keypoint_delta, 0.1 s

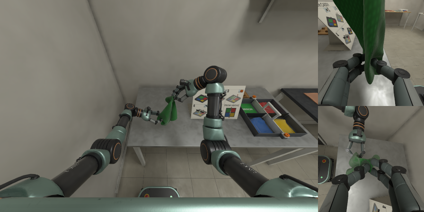R 96 427 450, -59 76 28, 1 -34 94, 0, tips 0 -10 146, 12 7 148, -12 4 147. L 20 633 429, 94 32 -9, -10 2 -99, 0, tips 0 6 143, 12 -7 145, -12 -7 145. Base. Head 0 49. Camera 1610, 0 75 66, 100 0 0

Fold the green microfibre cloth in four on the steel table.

R504513486499500499499500499t500511496i500490496m500491496 L486488483495517510494516510t500486493i500512494m500511495 B500500500
